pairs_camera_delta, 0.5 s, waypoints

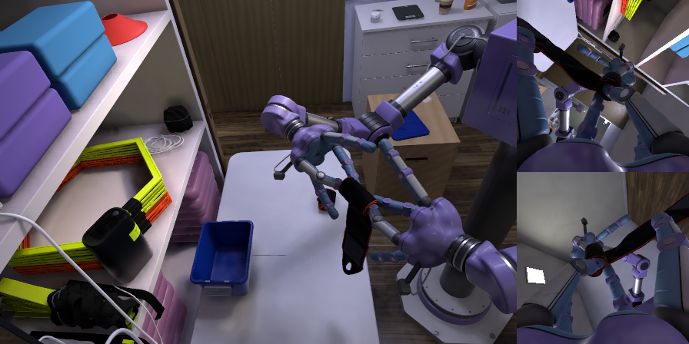R 206 30 781, 56 68 -48, 82 -34 46, 2, tips 0 -10 181, 116 0 177, 1 11 183, -121 0 175. L 250 68 731, -49 -35 80, -87 29 -41, 1, tips 0 12 182, 137 0 165, 0 -8 183, -138 0 164. Camera 1140, -15 -71 -69

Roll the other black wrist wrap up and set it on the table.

R: position x=+0 y=+0 z=+0 grip=-2 thumb thumb_x=+0 thumb_y=+11 thumb_z=-6 index index_x=+0 index_y=+0 index_z=+0 middle middle_x=-1 middle_y=-18 middle_z=-10 ring ring_x=+0 ring_y=+0 ring_z=+0 | L: position x=-2 y=+3 z=-2 grip=-1 thumb thumb_x=+0 thumb_y=-14 thumb_z=-7 index index_x=-15 index_y=+0 index_z=+9 middle middle_x=+0 middle_y=+18 middle_z=-9 ring ring_x=+8 ring_y=+0 ring_z=+6
